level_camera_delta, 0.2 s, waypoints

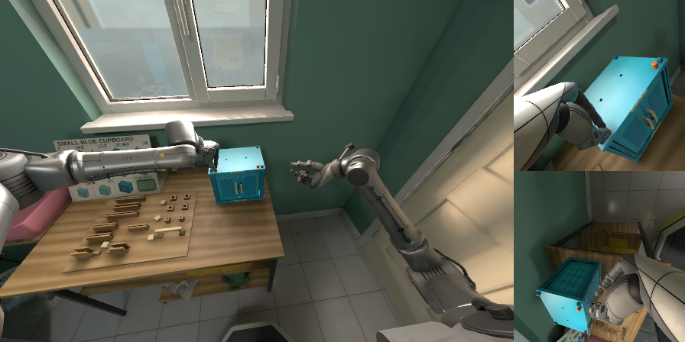R 146 441 497, -89 3 46, 3 100 -2, 7, tips 16 33 134, 17 68 136, 7 47 80, -11 43 71. L -174 460 531, 0 100 0, -25 0 -97, 0, tips 17 -41 134, 18 -57 136, 7 -47 77, -11 -44 69. Base. Head -7 42. Camera 697, 0 67 74, 100 0 0

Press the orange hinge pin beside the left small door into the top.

R500500501500500500501t500500500i500501500m500500500r500500500 L500491500500500500500t500494498i501509497m500500499r500500500 B500500500
